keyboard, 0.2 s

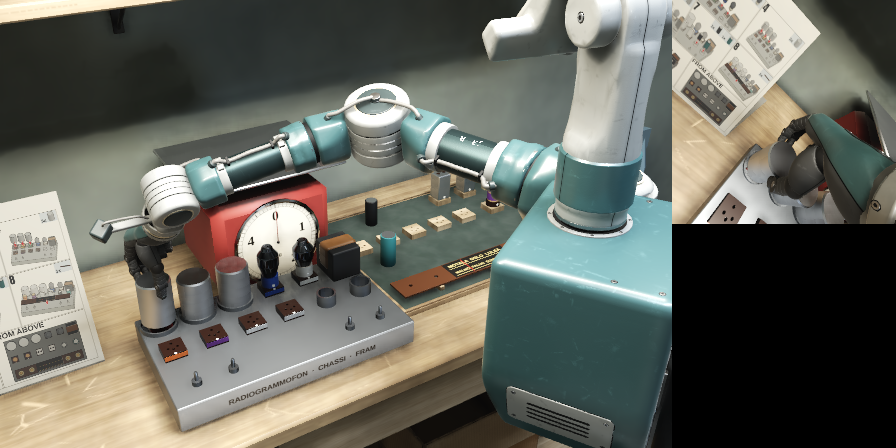R -327 638 955, 0 100 1, -62 -1 78, 51, tips 14 11 124, 24 76 125, 7 78 125, -10 43 56, -22 41 51. Base. Camera 779, -1 49 87, 100 3 0

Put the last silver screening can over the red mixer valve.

> a1 f6 i1 x15
